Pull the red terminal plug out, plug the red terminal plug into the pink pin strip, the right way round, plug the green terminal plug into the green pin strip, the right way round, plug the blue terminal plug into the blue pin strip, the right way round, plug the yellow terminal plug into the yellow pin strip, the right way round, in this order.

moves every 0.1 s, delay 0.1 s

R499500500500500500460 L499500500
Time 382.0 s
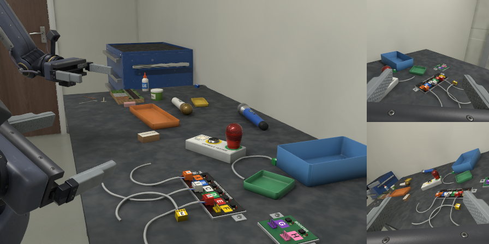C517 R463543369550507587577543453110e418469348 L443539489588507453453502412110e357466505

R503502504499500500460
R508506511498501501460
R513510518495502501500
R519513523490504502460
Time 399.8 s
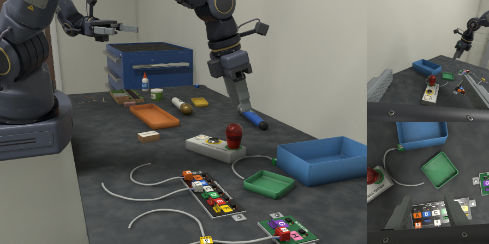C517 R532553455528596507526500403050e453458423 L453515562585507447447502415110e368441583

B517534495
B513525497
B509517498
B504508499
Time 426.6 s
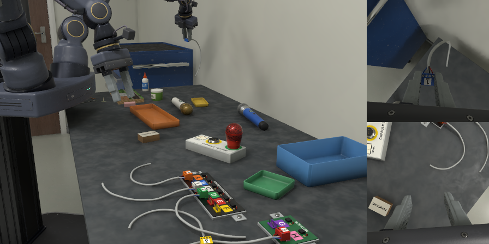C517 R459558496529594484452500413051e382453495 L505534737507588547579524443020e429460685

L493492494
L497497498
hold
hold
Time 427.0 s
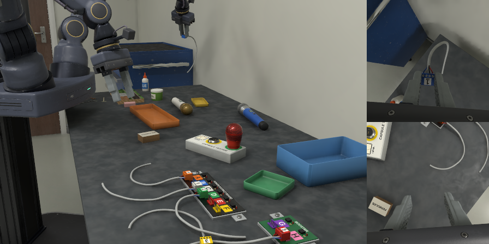C517 R459558496529594484452500413051e382453495 L502530734507588547579524443020e425457684

hold
hold
hold
L498500500
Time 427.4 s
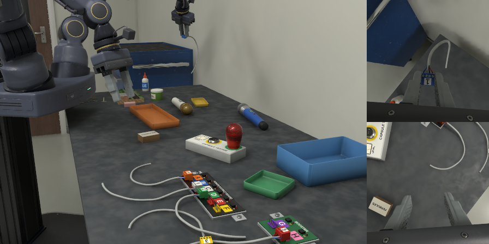C517 R459558496529594484452500413051e382453495 L502530734507588547579524443020e425457684

hold
hold
hold
hold
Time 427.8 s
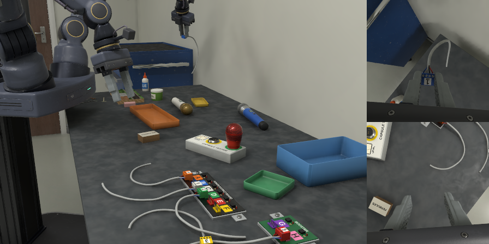C517 R459558496529594484452500413051e382453495 L501530734507588547579524443020e425457684

B501498500
B503492500
B506484500
B509476500
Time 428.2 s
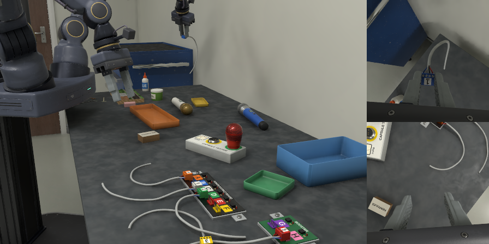C517 R459557495529594484452500413051e382453493 L502531733507588547579524443020e425457682

B513468500
B515461500
B518454500
B520449500
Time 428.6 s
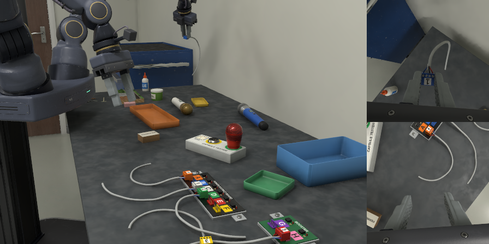C517 R462557480529594484452500413051e385453479 L504531718507588547579524443020e428457668

B522445500
B523440501
B524438501
B524437500
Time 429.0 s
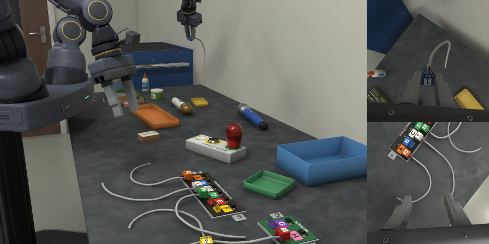C517 R467558455529594484452500412051e390453454 L509531693507588547579524443020e433457643

B525436500
B525436500
B524438500
B522442500
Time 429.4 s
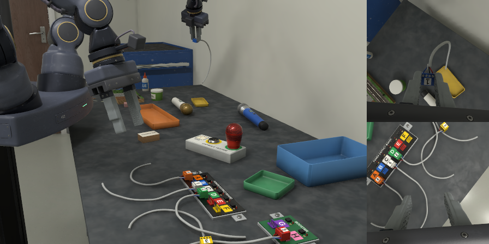C517 R473558424529594484452500412051e395453424 L515530663507588547579524443020e438457613

B522444500
B520448500
B518453500
B516459500
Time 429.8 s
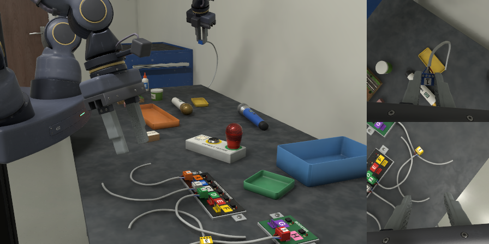C517 R477558401529595484452500412051e400453398 L519530639507588547579524443020e443457587

B513467500
B510474501
B507482501
B504491500
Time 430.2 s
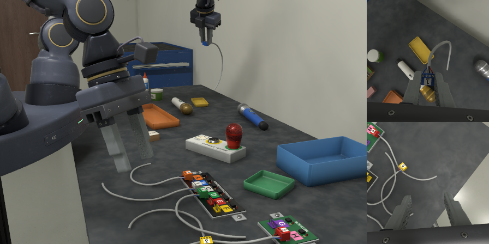C517 R480558383529595484452500412051e403453382 L522530621507588547579524443020e446457571

hold
hold
hold
hold
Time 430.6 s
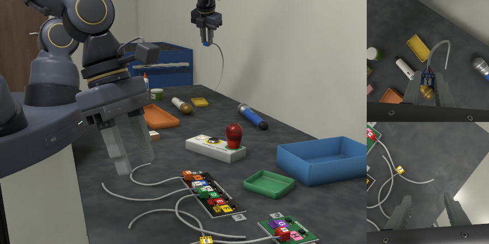C517 R481558380529595484452500412051e404453379 L523530618507588547579524443020e447457568

hold
hold
hold
hold
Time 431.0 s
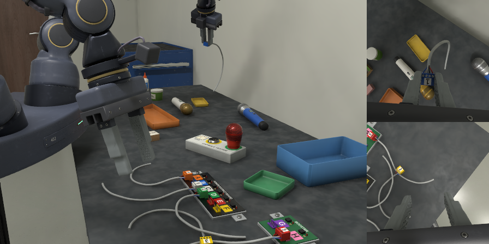C517 R481558380529594484452500412051e404453379 L523530618507588547579524443020e447457568

hold
hold
hold
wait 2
L497499490500503502500
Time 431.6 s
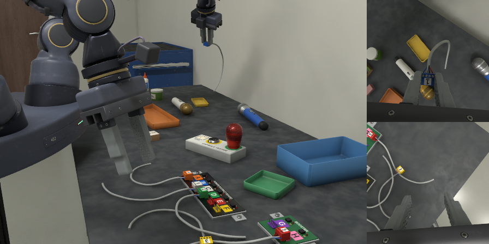C517 R481558380529594484452500412051e404453379 L523530618507588547579524443020e447457568

L495500480499506504500
L493500470499508506500
L491501464499511508500
L490501457498515510500
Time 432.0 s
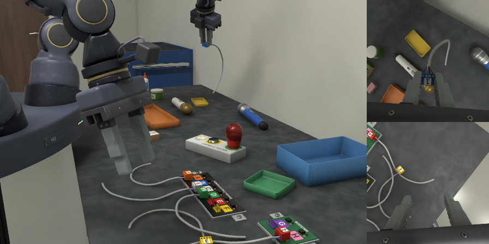C517 R481558380529594484452500412051e404453379 L521531610506589546573528437020e445455566

L489502449496519513500
L489502446496523514500
L488502447495525515500
L488502448494525516500
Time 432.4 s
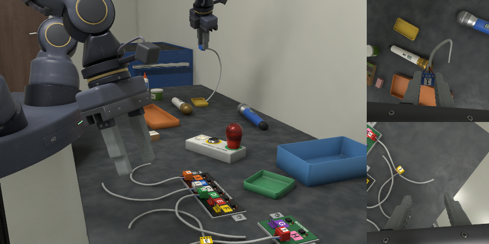C517 R481558380529594484452500412051e404453379 L517532589502591541546536419020e442451563

L489502449494526516500
L490502452494526514500
L489502454493527514500
L490501456493526513500
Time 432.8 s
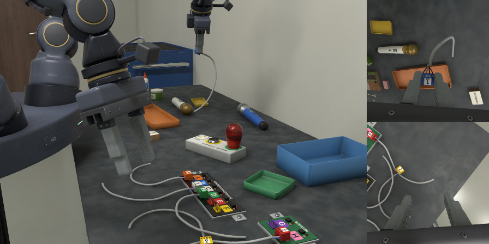C517 R481558380529594484452500412051e404453379 L512533567496594534501535406020e442450561

L490502456492527513500
L490502458492527512500
L490502458492527512500
L491501459491526511500
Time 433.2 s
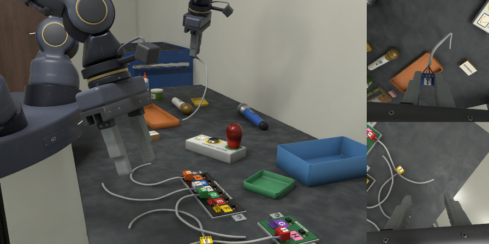C517 R481558380529594484452500412051e404453379 L508534550490595528462522410020e445451559

L491501459490527511500
L490501459490527510500
L491502459490528509500
L491501459489528509500
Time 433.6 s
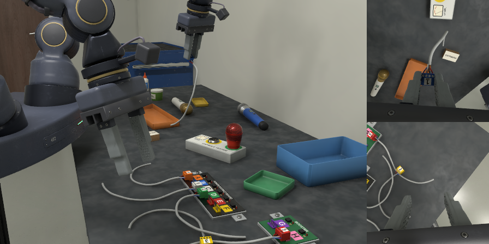C517 R481558380529594484452500412051e404453379 L504534532484597521427502432020e450453557

L491501458489528508500
L490501459489526507500
L490501458488527507500
L491501459488527507500
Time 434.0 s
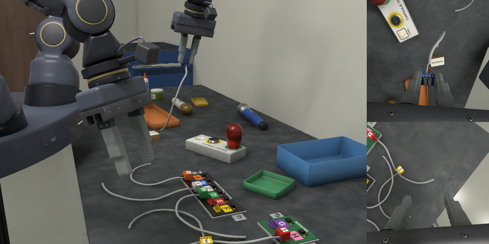C517 R481558380529594484452500412051e404453379 L499535511478597513405481475020e457457554

L491502459487527506500
L490501457486527505500
L490501456487527505500
L489501454486527504500
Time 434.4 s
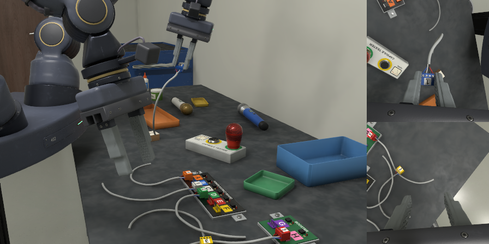C517 R481558380529594484452500412051e404453379 L496536492472596504406472520020e465462550

L489502452485527503500
L489502451485527503500
L489504450485526503500
L490512447485526502500
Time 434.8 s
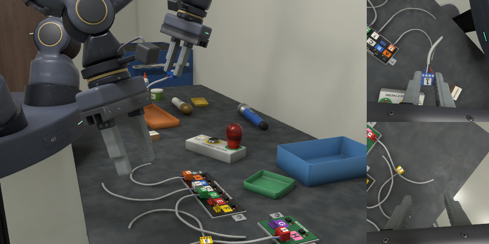C517 R481558380529594484452500412051e404453379 L491537471467594497425475562020e474470542

L491523449485525501500
L493537457485524500500
L497547469486520499500
L500553482490513500500
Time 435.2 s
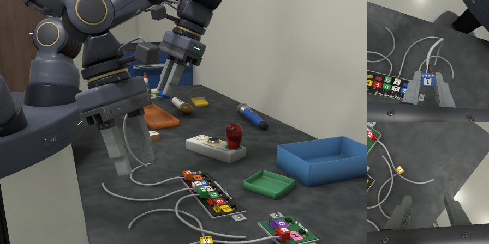C517 R481558380529594484452500412051e404453379 L487547450461592490456491589020e483484529

L503553493495506500500
L506551499498503499500
L508545501
L510538502
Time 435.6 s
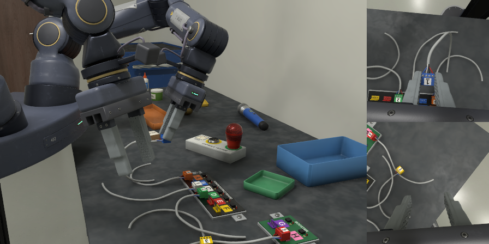C517 R481558380529594484452500412051e404453379 L488570444460591487469500595020e489499524

L512532503
L514526505
L515519506
L514512506
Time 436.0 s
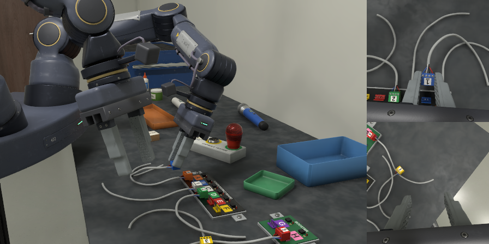C517 R481558380529595484452500412051e404453379 L494585445460591487469500595020e490509522

L511507505
L506503503
hold
hold
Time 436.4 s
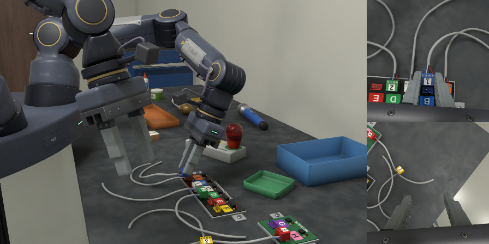C517 R481558380529595484452500412051e404453379 L499589446460591487469500595020e491512522

L501500502
L504502504500500499500
L506504505
L506505505501500498500
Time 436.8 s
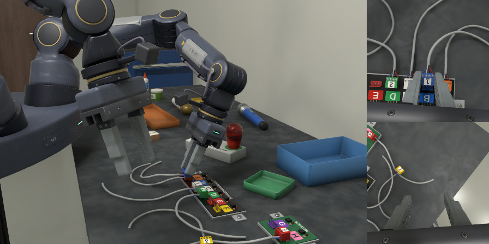C517 R481558380529595484452500412051e404453379 L500590447461591487469500595020e491512522

L504505504
L503505503
L502505502500501499500
L500504501
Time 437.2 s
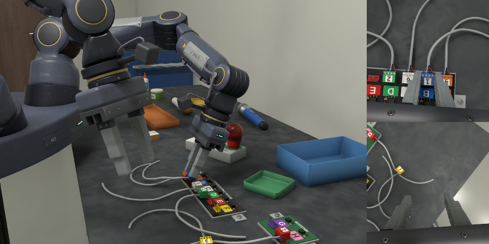C517 R481558380529595484452500412051e404453379 L502592448462592488469500595020e491513522

L499503501
L499504501
L499505501
L499506501
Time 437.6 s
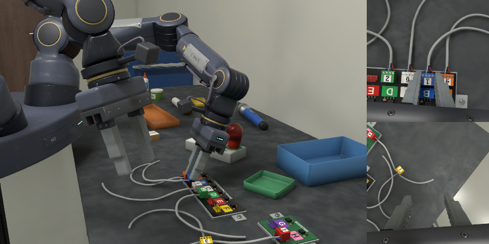C517 R481558380529594484452500412051e404453379 L503594448463592488469500595020e491514521

L499507501
L500509501
L500510501
L500511501
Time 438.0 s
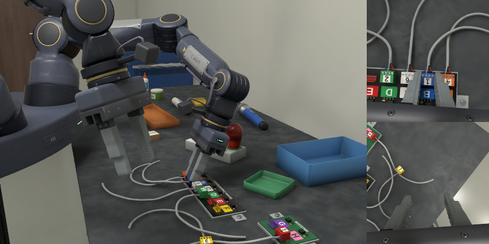C517 R481558380529594484452500412051e404453379 L503595448462592488470500595020e491515521

L500509501
hold
hold
L499503501
L499499501
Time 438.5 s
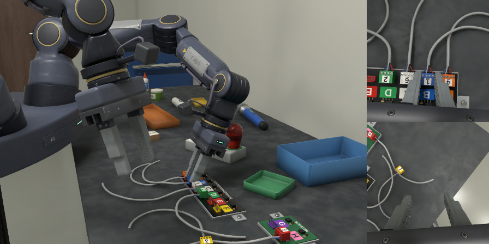C517 R481558380529594484452500412051e404453379 L503596448462592488469500595020e491516521

L499498500
hold
hold
hold
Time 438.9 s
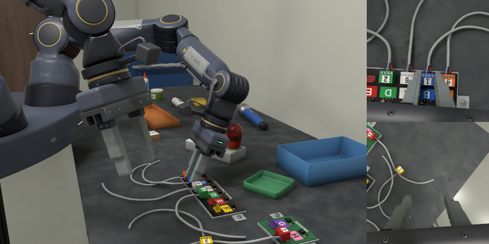C517 R481558380529595484452500412051e404453379 L503596448463592488469499595020e491515521

L499499500
R500500501 L499500500500500500510
R505505503500504500500 L499500500500500500503
R510511505501508501500
R516517508501513501500 L499497500
R519521509501519501500 L499495500
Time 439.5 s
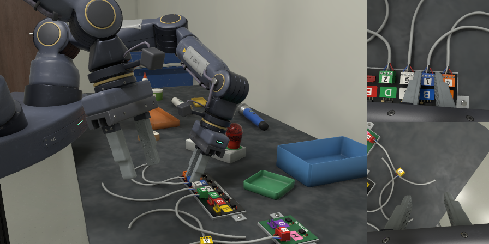C517 R484560381527595483447500415051e408455378 L503596448463592489469499595020e491515521

R521523510501524501500 L499492501e500494499
R523525510501528501500 L499488501e499490501
R523525510500530501500 L500483501499499500500
R522524510499529500500 L500480502500498499527
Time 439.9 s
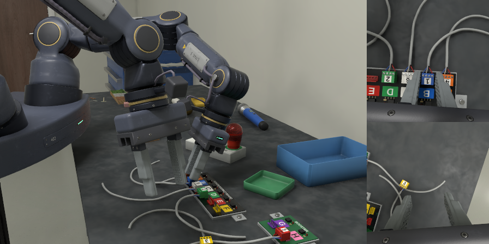C517 R493571384518596477421500439051e426464378 L502592448463592489469499595023e491512521

R520521510499525499500 L500473504502495497500
R518519509499521499500 L499468507503492496500
R515517507499516499500 L500464516505489494500
R513514506499512499500 L500463526506485491500
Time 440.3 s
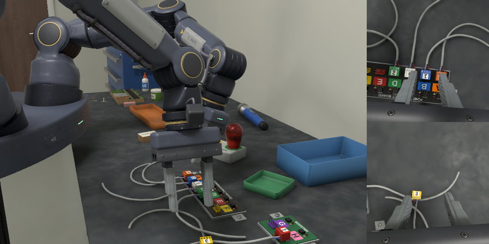C517 R503581388507595471404500474051e443474383 L503581449467594488462499593041e490504525

R510510505499508499500 L500468536506481489500
R507508505499506500500 L500473544505478488500
R504504503499503500500 L500479548504477487500
L500486548504478487500
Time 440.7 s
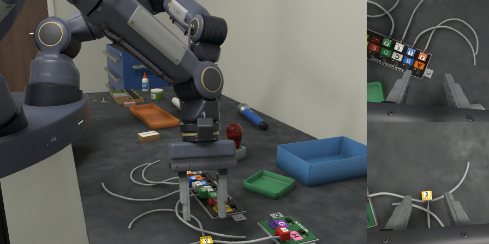C517 R508587390503595469401500488051e450480386 L503567464487599490438500578050e482484539

L500488548503478487500
L500487549501477487500
L499488546500480489500
L499489542499483490500
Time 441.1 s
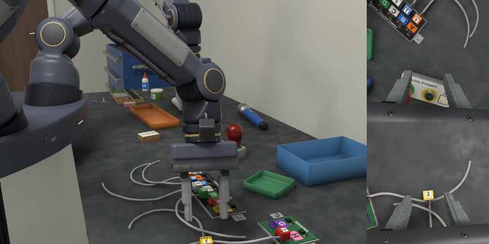C517 R508587390503595468401500488051e450480387 L504562483507599492418510557050e468467553

L499491536499486492500
L499492532499489494500
L499493527499492495500
L499494523499494496500
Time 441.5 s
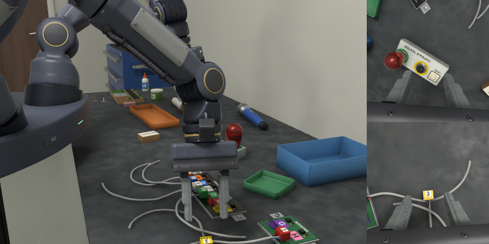C517 R508587390503595468401500488051e450480387 L504558502524597494409524533050e454458560

L498495518500496497500
L499496513500497498500
L499497507
hold
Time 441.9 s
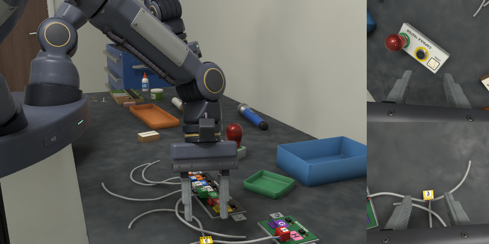C517 R508587390503595468401500488051e450480387 L504556510528596495408529526050e447454563

hold
hold
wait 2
R499500499
hold
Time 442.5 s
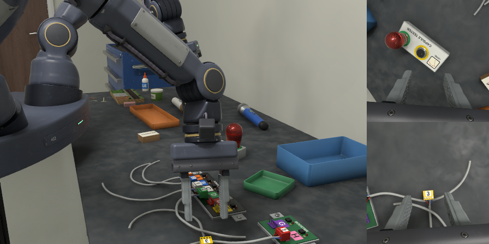C517 R508587390503595468401500488051e450480387 L504555511529596495408529525050e446454563

hold
hold
R499503500501500500478
R499507500502500500500
R499511500504500500500
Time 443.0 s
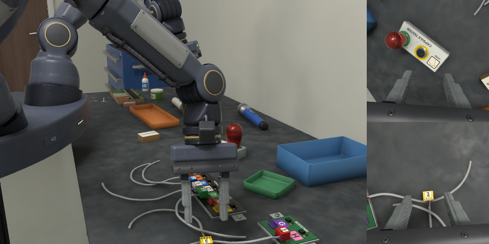C517 R508588390503595469401500488051e450481386 L504555511529596495408529525050e446454563

R499513501505500500500
R499514501504499500500
R499513501503499500500
R499512501
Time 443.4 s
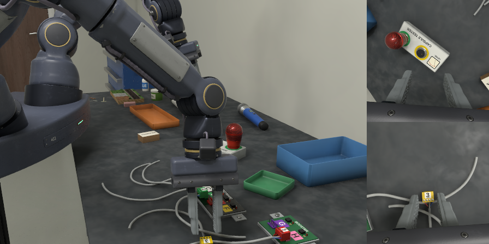C517 R508594390503597475401500488029e451485384 L504555511529596495408529526050e446454563

R499509500
R500507500
R499506500
R499503500
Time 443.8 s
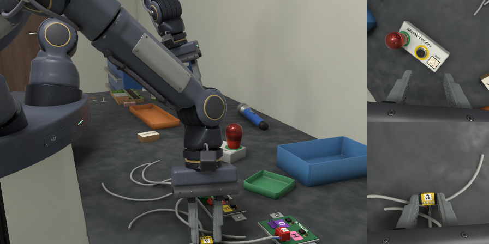C517 R508598390503597476401500488029e452488384 L504555511529596495408529526050e446454563

hold
R499499500500500500481
hold
hold
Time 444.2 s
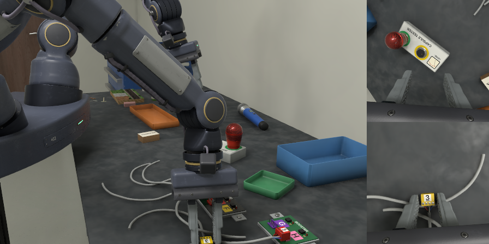C517 R508599390503597476401500488029e453488384 L504555511529596495408529526050e446454563

hold
hold
hold
R499498500
R499494500
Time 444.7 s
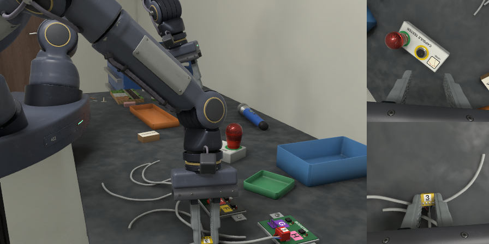C517 R508599390503597476401500488020e452488384 L504555511529596495408529526050e446454563

R499489500
R499487500
R499488501
R500492501
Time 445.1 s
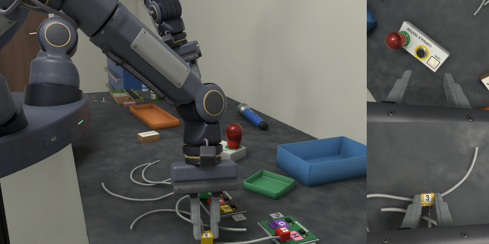C517 R508595390503597476401500488020e451486383 L504555511529596495408529526050e446454563

hold
R499499500
hold
R498499500500498500500
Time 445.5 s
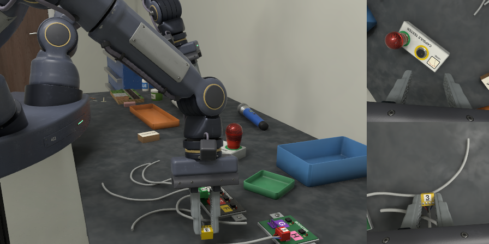C517 R508593390503597476401500488020e451485383 L504555511529596495408529526050e446454563

R496498499501487500500
R494496499502476500500
R493496499503471500500
R493497499502470500500
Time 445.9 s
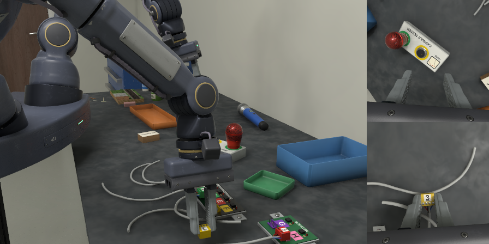C517 R506592390508597479407500464020e448483381 L504555511529596495408529526050e446454563

R494497500502470499500
R495497500501469498500e484501483
R495496500500470498500
R495496500499470497500
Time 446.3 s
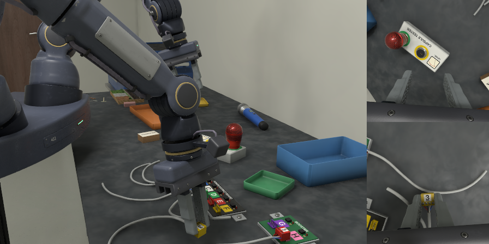C517 R505592390517598486429502430020e441482374 L504555511529596495408529526050e446454563

R495497500498469496500
R494497500498470496500
R493496500497470496500
R493496499497473496500
